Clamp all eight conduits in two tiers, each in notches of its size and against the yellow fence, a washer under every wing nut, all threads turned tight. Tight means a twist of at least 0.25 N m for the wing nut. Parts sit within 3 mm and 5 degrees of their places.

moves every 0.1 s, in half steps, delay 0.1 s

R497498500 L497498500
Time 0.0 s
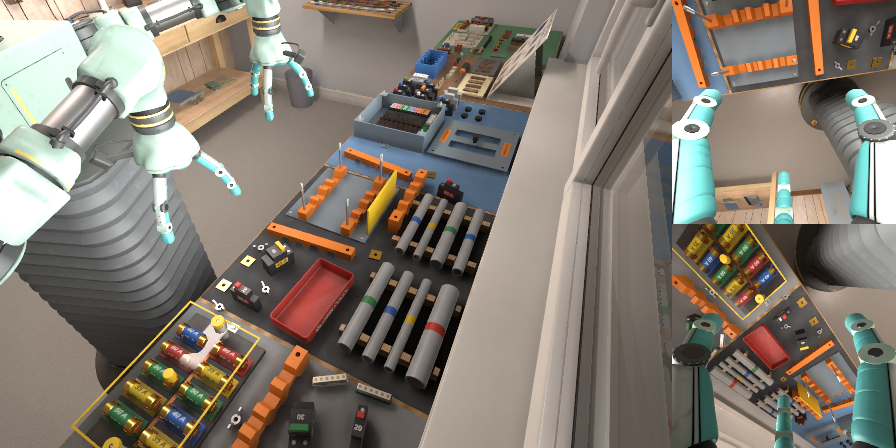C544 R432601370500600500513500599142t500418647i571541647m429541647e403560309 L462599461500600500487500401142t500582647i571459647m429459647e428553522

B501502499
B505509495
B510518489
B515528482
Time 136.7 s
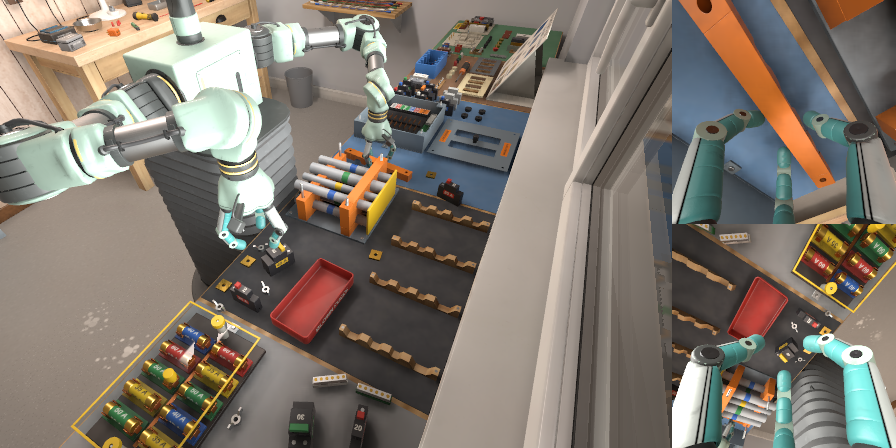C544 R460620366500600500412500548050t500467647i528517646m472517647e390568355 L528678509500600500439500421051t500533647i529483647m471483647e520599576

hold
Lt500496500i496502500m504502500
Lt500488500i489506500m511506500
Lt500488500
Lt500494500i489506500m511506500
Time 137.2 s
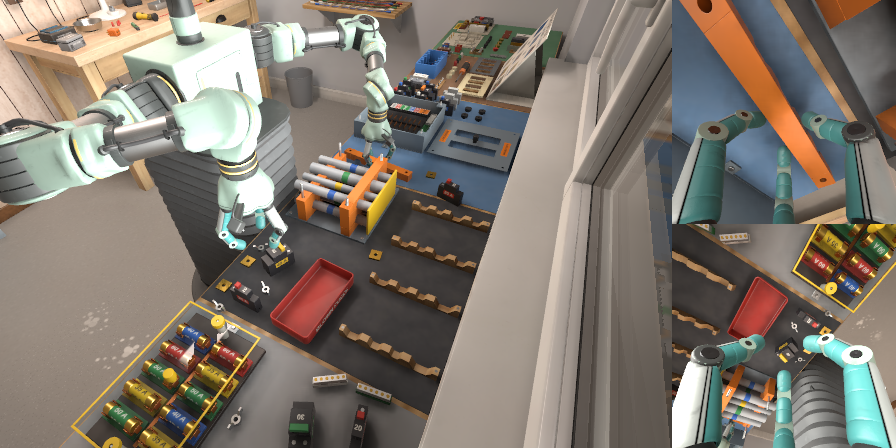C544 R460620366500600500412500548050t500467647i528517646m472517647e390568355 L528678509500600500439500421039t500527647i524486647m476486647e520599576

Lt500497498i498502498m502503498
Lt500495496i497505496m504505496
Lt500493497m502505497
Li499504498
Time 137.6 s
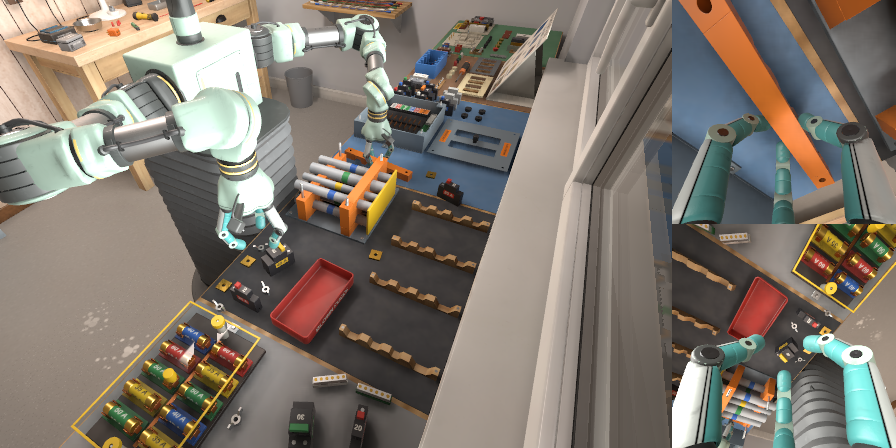C544 R460620366500600500412500548050t500467647i528517646m472517647e390568355 L528678509500600500439500421034t500527647i520487646m480487646e520599576

Lt500494498m501504499
hold
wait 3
Li500504500m500505499
L499494501
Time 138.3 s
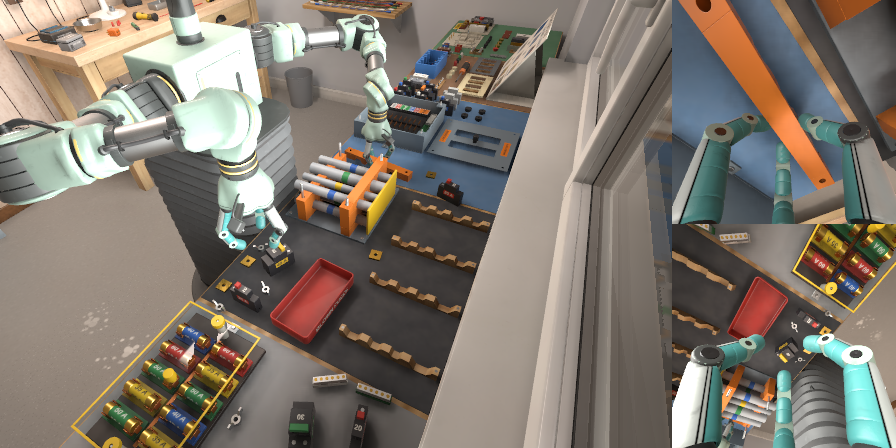C544 R460620366500600500412500548050t500467647i528517646m472517647e390568355 L528678509500600500439500421034t500527647i520487645m480487646e520599576

L499478501
L499454501
L500416500500496500500
L497384500500492500500
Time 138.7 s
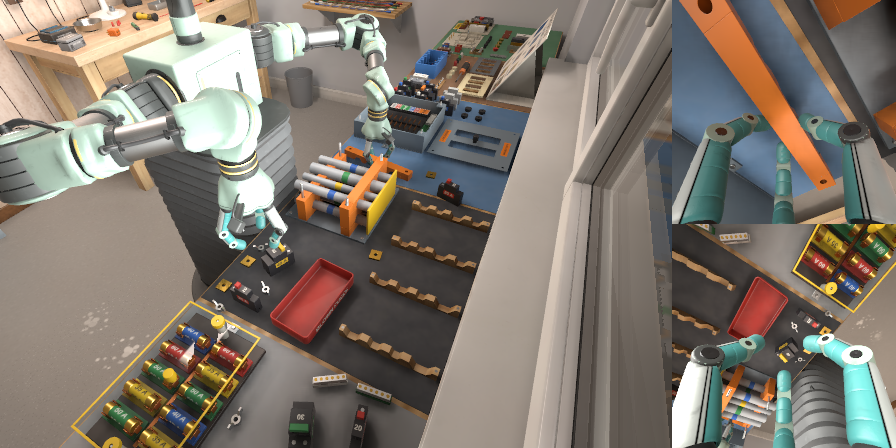C544 R460620366500600500412500548050t500467647i528517646m472517647e390568355 L528675509500600500439500421035t500527647i521487646m479487646e520596577

L494362497500486500500
L491356494500478500500e497428497
L477370483500466500500
L463392470500452500500
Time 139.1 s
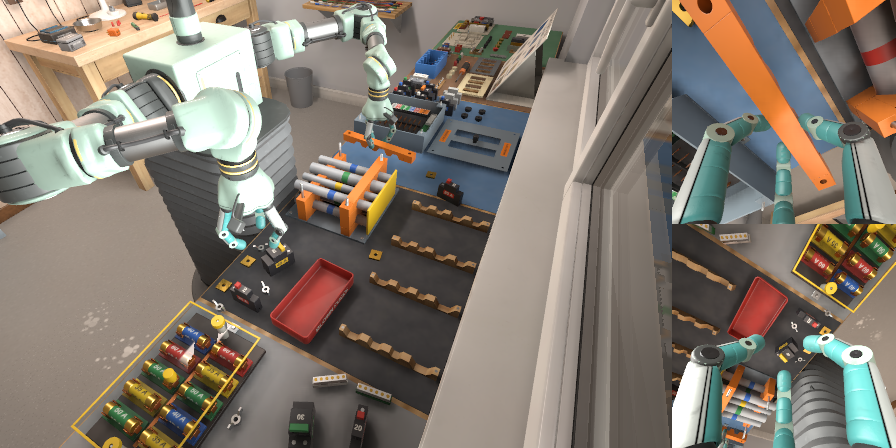C544 R460620366500600500412500548050t500467647i528517646m472517647e390568355 L528655509500600500445500416035t500527647i521487646m479487646e519586578

L445422456500438500500
L435446443500428500500
L425466436500422500500
L420480431500418500500
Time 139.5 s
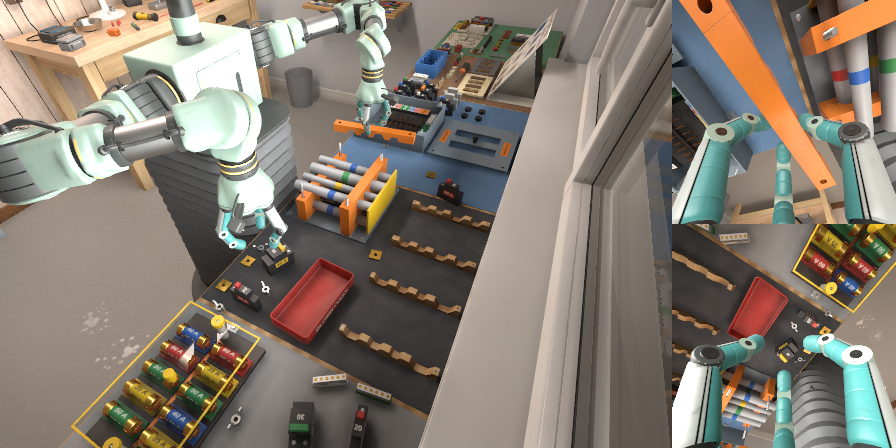C544 R460620366500600500412500548050t500467647i528517646m472517647e390568355 L520643502500600500474500403035t500527647i521487646m479488646e522582571

L417486428499416501500
L415490427499416501500
L414490425499416501500
L412492427499416501500
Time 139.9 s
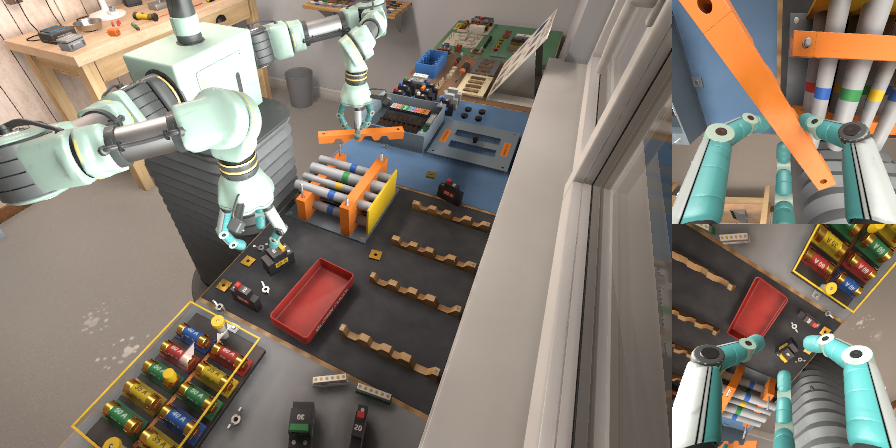C544 R460620366500600500412500548050t500467647i528517646m472517647e390568355 L508641491500600500517500401035t500527647i521487646m479488646e527584556

L412492427500416500500
L414492428500416500500
L415490427500414500500
R500496503 L417492428499416501500
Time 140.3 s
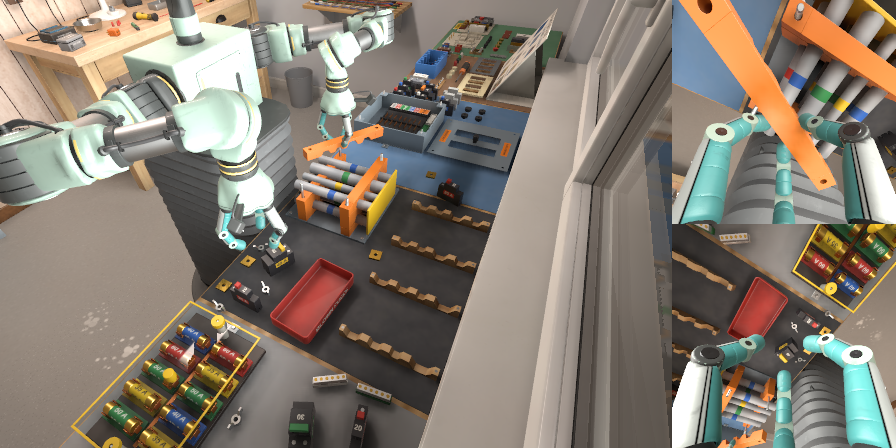C544 R460620366500600500412500548050t500467647i528517646m472517647e390568355 L495640479500600500558500418035t500527647i521487646m479488646e529587537

L425502436499426501500
L438512449499440501500
L458514468499460501500
L477510483499476501500
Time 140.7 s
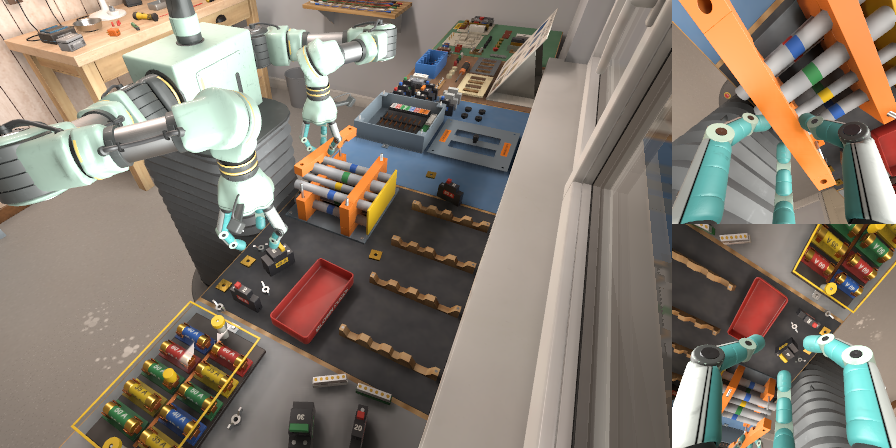C544 R460620366500600500412500548050t500467647i528517646m472517647e391568355 L484641469500600500584500446035t500527647i521487646m479488646e528591521

hold
hold
L499498501
hold
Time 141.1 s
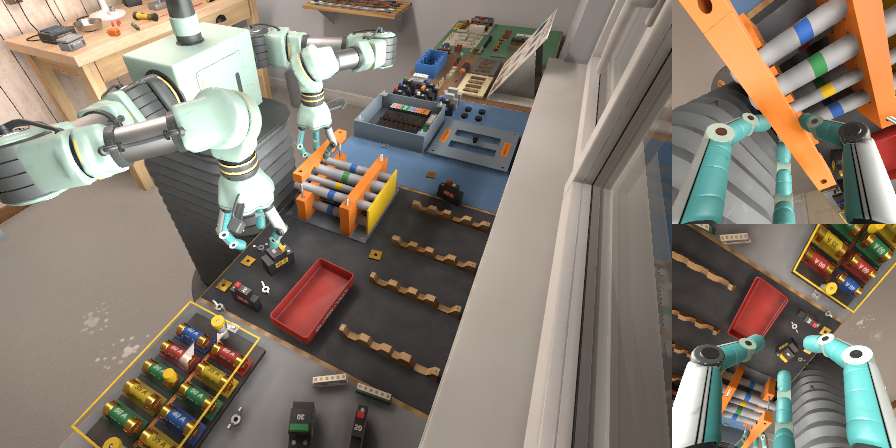C544 R460620366500600500412500548050t500467647i528517646m472517647e391568355 L482642467499600500588500452035t500527647i521487646m479488646e528593520

hold
L499500501500500497500
L497504503501500496500
L497508503
L496510504503502494500
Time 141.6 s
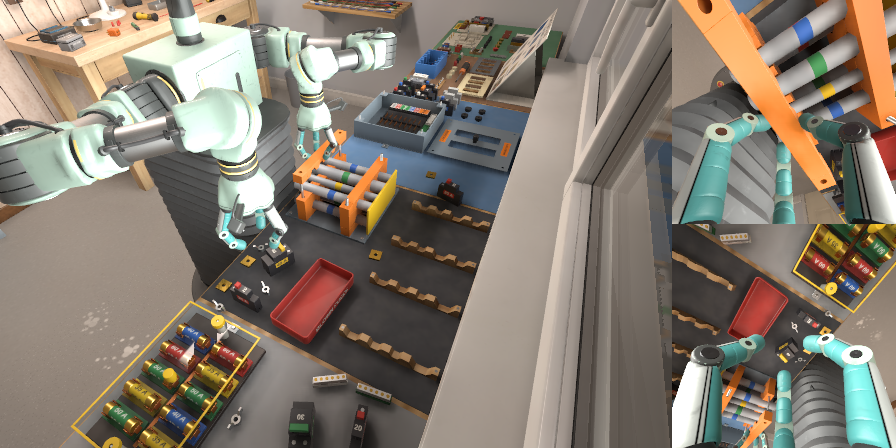C544 R460620366500600500412500548050t500467647i528517646m472517647e391568355 L482643467501600500588499452035t500527647i521487646m479488646e527593519

L497512503
L497514503501502496500
L499514504
L499514504
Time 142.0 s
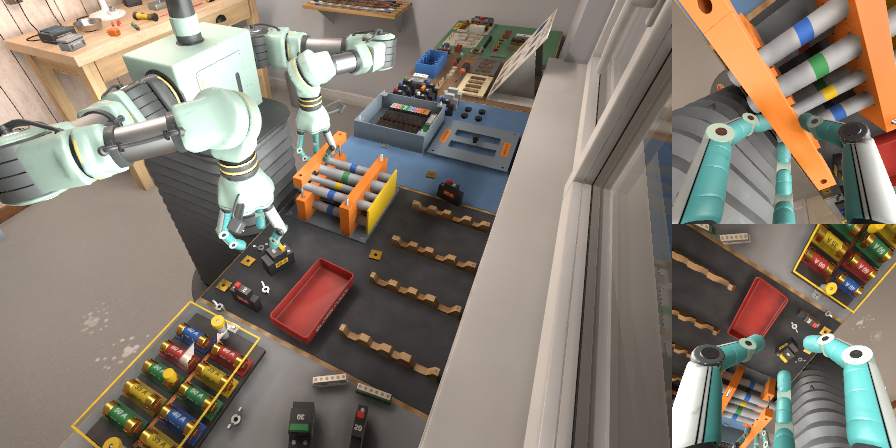C544 R460620366500600500412500548050t500467647i528517646m472517647e391568355 L482645467503600501587498451035t500527647i521487646m479488646e527593518

L499514504
L500514503
L499514501
L499514501
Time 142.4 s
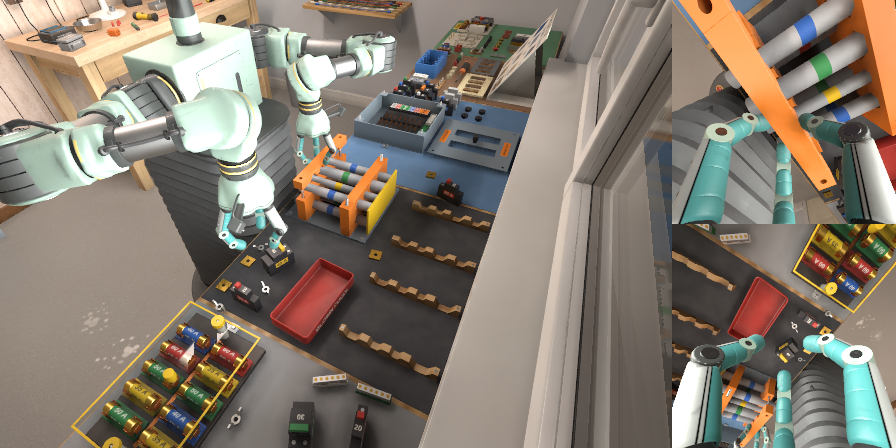C544 R460620366500600500412500548050t500467647i528517646m472517647e391568355 L482648467503600501587498451035t500527647i521487646m479488646e527595518

L499512501
L499512501
L500512503
L500514503
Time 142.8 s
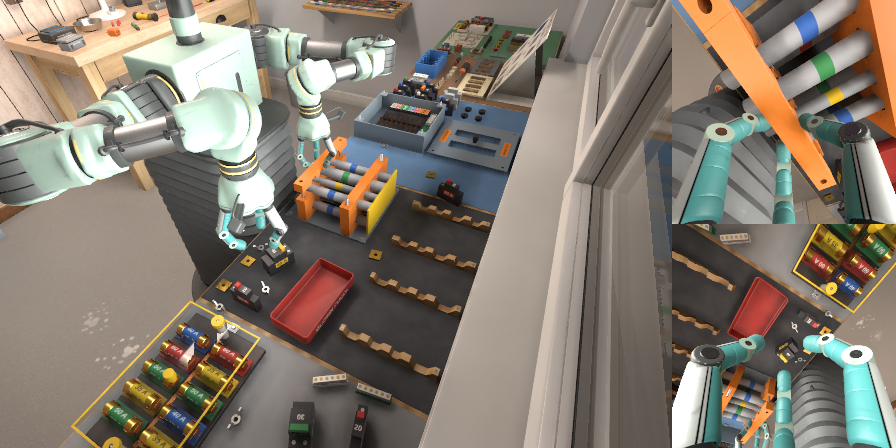C544 R460620366500600500412500548050t500467647i528517646m472517647e391568355 L482650467503600501587498451035t500527647i521487646m479488646e527597518

L499514504
L499514504
L497510503
L499506501
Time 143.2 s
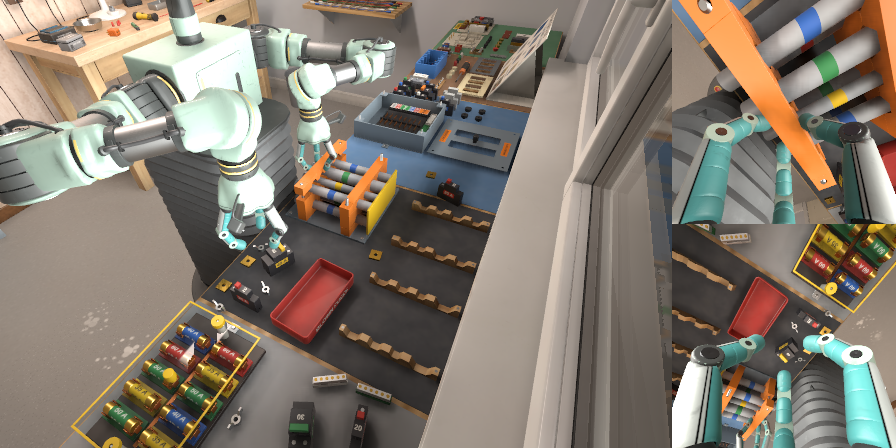C544 R460620366500600500412500548050t500467647i528517646m472517647e391568355 L482653467503600501587498451035t500527647i521487646m479488646e527598518

hold
hold
hold
L499508504499500499500
L499516504
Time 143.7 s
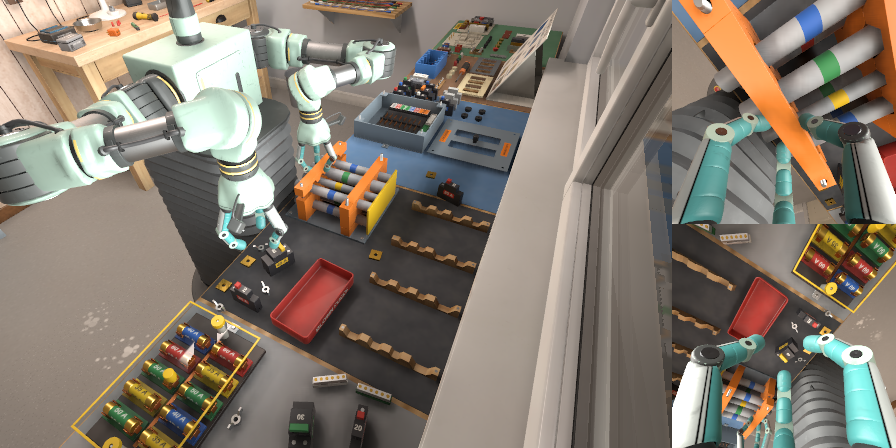C544 R460620366500600500412500548050t500467647i528517646m472517647e391568355 L482653467503600501587498451035t500527647i521487646m479488646e527599518

L499522504
L500518503497500500500
L500512503
hold
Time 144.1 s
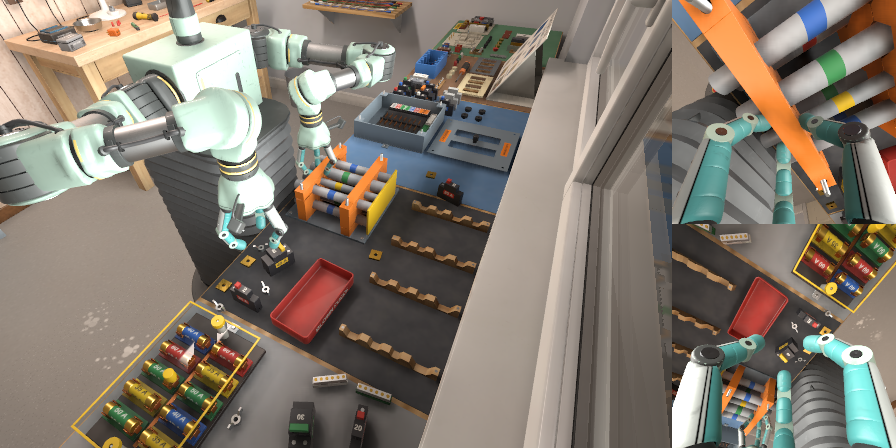C544 R460620366500600500412500548050t500467647i528517646m472517647e391568355 L482657467503600500587497451035t500527647i521487646m479488646e527601519

hold
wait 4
L500500506
hold
hold
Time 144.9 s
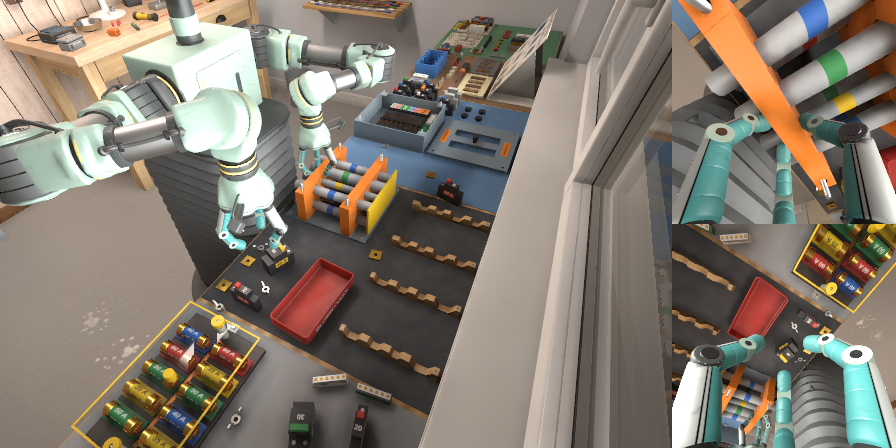C544 R460620366500600500412500548050t500467647i528517646m472517647e391568355 L482657467503600500587497451034t500528647i520487646m479488646e527602519

L500498503
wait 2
Lt500496499i501502500m500502500
Lt500501500i500501500m500501500
Lt500502500i501499500m499499500
Lt500503500i503499500m497499500
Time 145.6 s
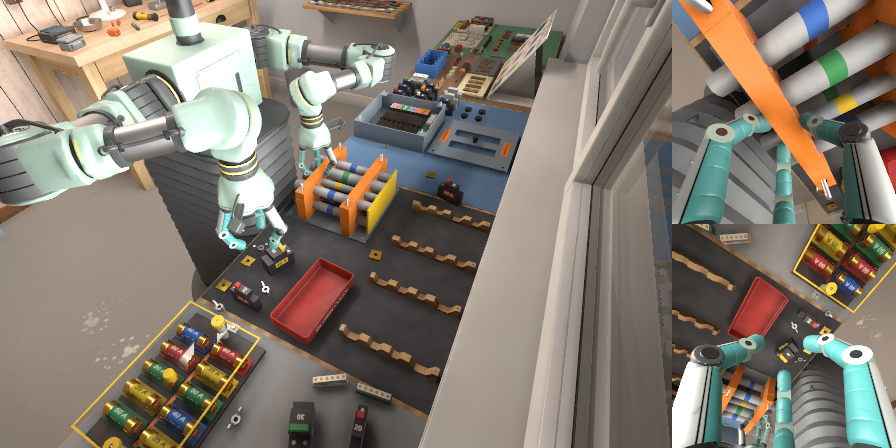C544 R460620366500600500412500548050t500467647i528517646m472517647e391568355 L482657468503600500587497451036t500529647i519487646m479487646e527602519

Lt500503500i504498500m496498500
Lt500504500i508497501m493497500
Lt500502500i510496501
Li511496502
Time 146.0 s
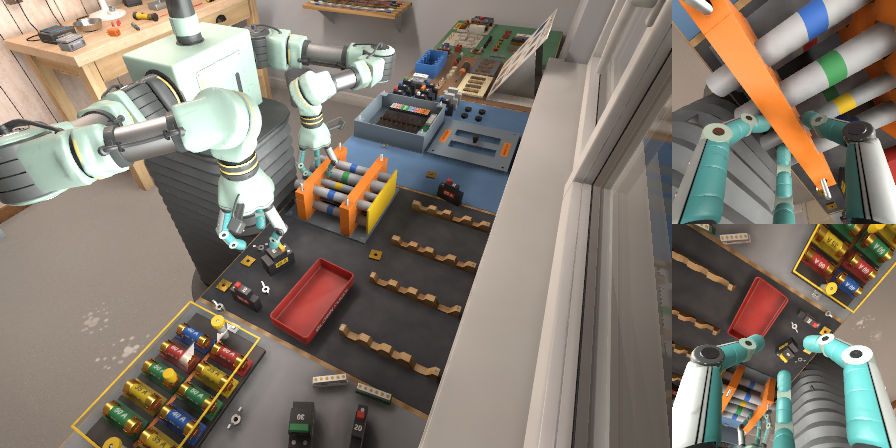C544 R460620366500600500412500548050t500467647i528517646m472517647e391568355 L482657467503600500587497451045t500533647i522485645m473484646e527602519

L499500504i512496502
Li512496502
L499484504i512496503
L500456506i512496503
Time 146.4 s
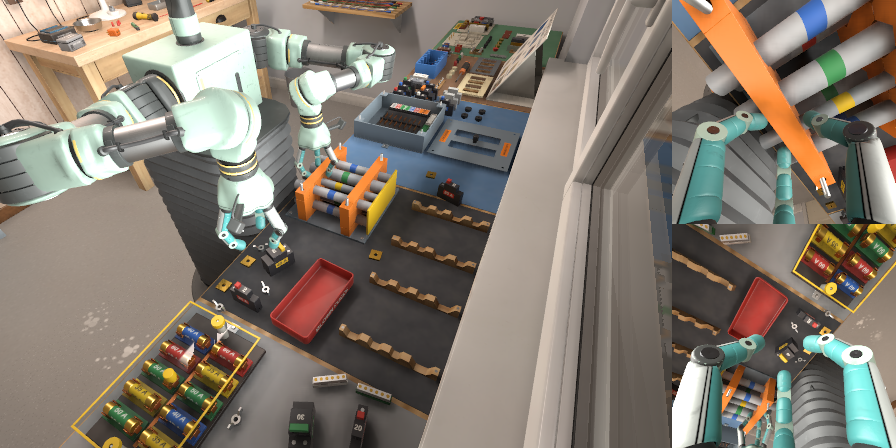C544 R460620366500600500412500548050t500467647i528517646m472517647e391568355 L482657467503600500587497451049t500533647i527484645m471484646e527601519

L499424504
L499404504i500499500
L497410503i494502499
L497440503i493502499
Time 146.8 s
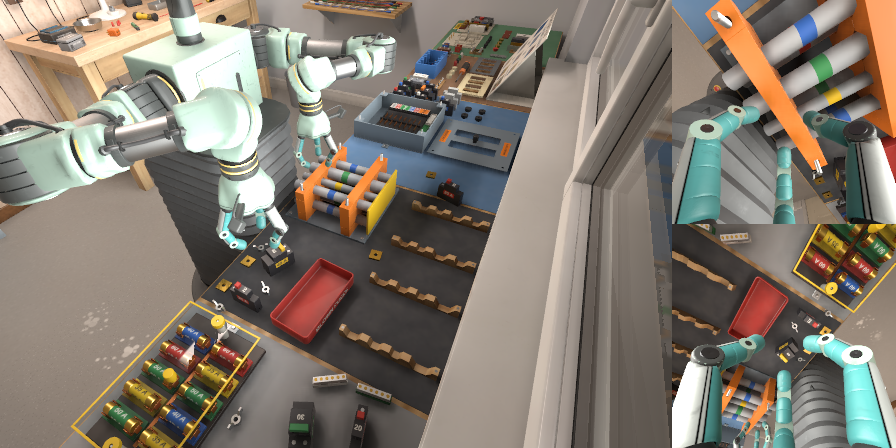C544 R460620366500600500412500548050t500467647i528517646m472517647e391568355 L482645468503600500587497451054t500533647i534481647m471484646e527593519

hold
hold
hold
L500496503
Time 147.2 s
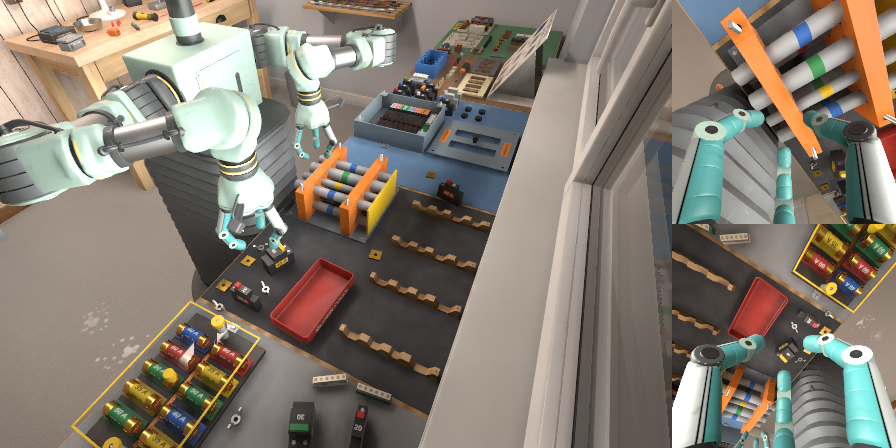C544 R460620366500600500412500548050t500467647i528517646m472517647e391568355 L482641468503600500587497451051t500533647i529483647m471484646e527590519

hold
Lt500503501i502499501m498498501
Lt500514503i512493503m488493503
Lt500532504i527485504m473484504
Lt500539500i536480500m464479500
Lt500533497i531482497m469482497
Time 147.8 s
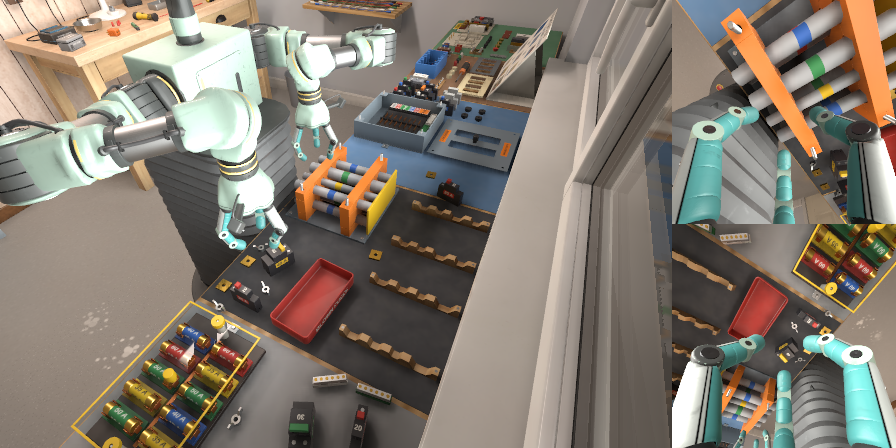C544 R460620366500600500412500548050t500467647i528517646m472517647e391568355 L482641468503600500587497451092t500555651i547473651m454473651e527590519

Lt500520496m481489496
Lt500509497
hold
Li500500499
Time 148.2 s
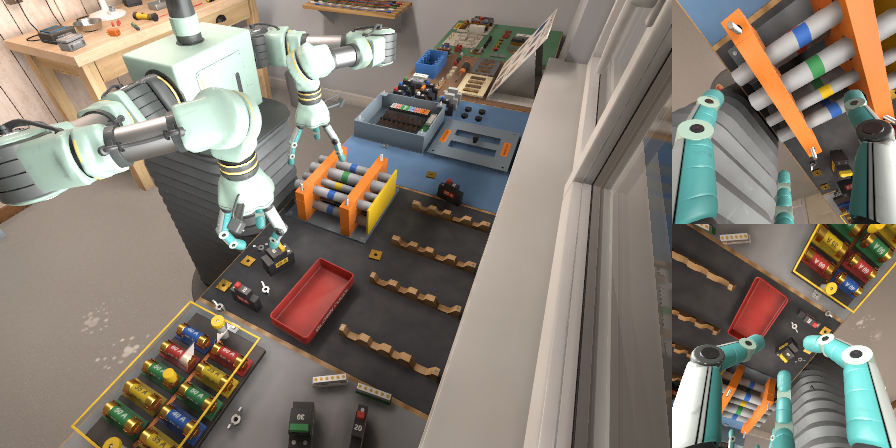C544 R460620366500600500412500548050t500467647i528517646m472517647e391568355 L482641468503600500587497451142t500581647i571459647m430459647e527590519

L503482503t500488500i493504500m507504500
L513450507t500487500i490506500m510506500
L540440513500498500500t500488499i491505499m509505499
L577460524t500493499i492505499m508505499
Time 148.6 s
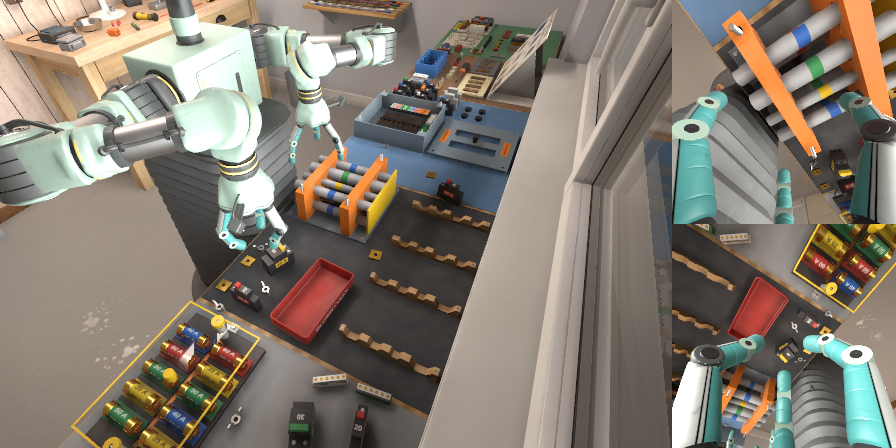C544 R460620366500600500412500548050t500467647i528517646m472517647e391568355 L483638468503600500587497451128t500570647i563464648m437464647e527587521

L611490532500496500500t500495500i492505499m509505499
L632514539t500495500i490506500m510506500
L642522540500496500500t500495500i490506500m511506500
L644524541500496500500t500494500i489506500m511506500
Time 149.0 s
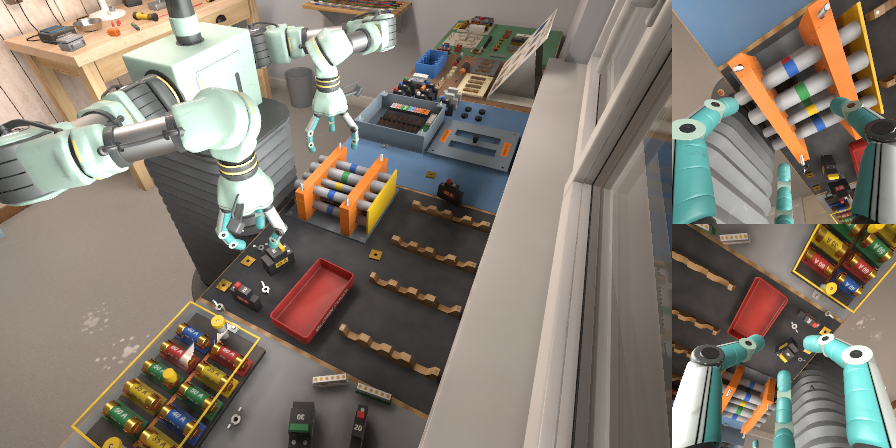C544 R460620366500600500412500548050t500467647i528517646m472517647e391568355 L499636472503600500588497453107t500563647i553470647m448470646e529585537

L642524540t500493500i490506500m511506500
L642524540500496500500t500492500i490506499m511506498
L644526541t500492500i490506495m510506494
L644526541500496500500t500492500i489506491m510506490
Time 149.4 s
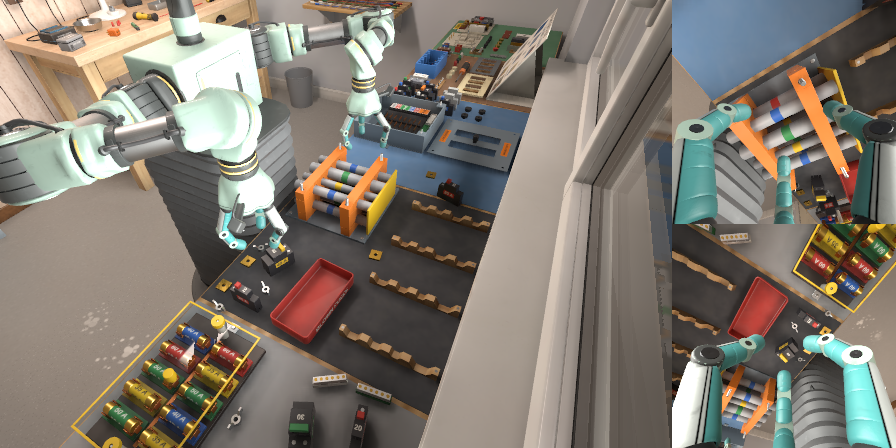C544 R460620366500600500412500548050t500467647i528517646m472517647e391568355 L521640478502600500589498454082t500555646i540477646m461477645e528586549

L644526541500496500500t500492500i488507487m510506488
L642526540500496500500t500488495i496502494m504503494
L641526541500496500500t500488492i497502495m504502496
L642526540500496500500t500488489i498501498
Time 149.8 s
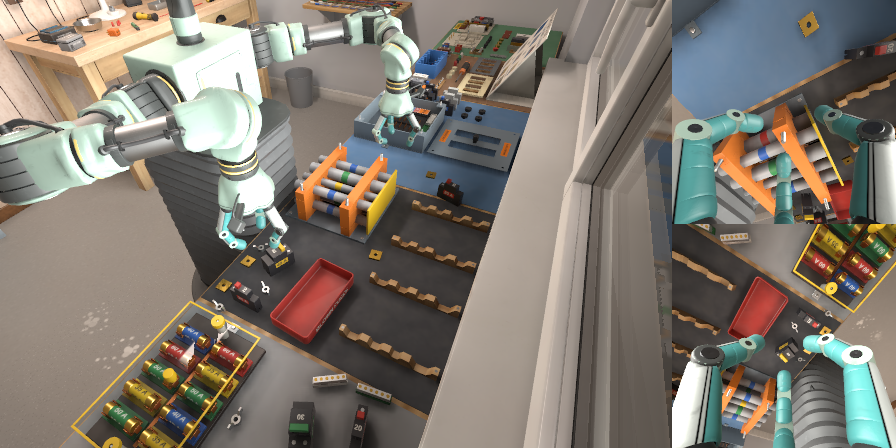C544 R460620366500600500412500548050t500467647i528517646m472517647e391568355 L544644484501600500590499456056t500542644i529483635m471484634e528587553

L638534539500496500500t500490493m503502498
L632550536500496500500t500490499i490505495m510506495
L609574531500496500500t500501500i500500499m500500499
L578602523499496499500t500501496
